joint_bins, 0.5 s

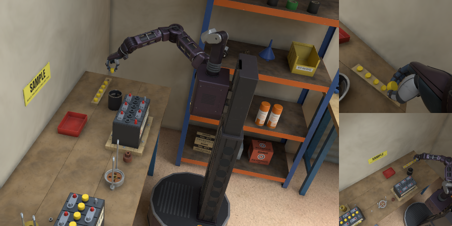R joints 113 47 -120 91 75 -52 53, 604 -229 961, 1 -1 -100, 100 -3 1, 17, tips 13 24 104, 20 54 105, 6 54 105, -9 35 48, -18 35 43. Torso joints 601. Base. Camera 133 1497 2011, 5 -80 -59, -98 -15 13

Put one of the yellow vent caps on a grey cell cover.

145 107 138 175 129 114 155 8 128 128 128 128 128 128 128 128 128 128 128 128 128 128 128 127 128 128 128
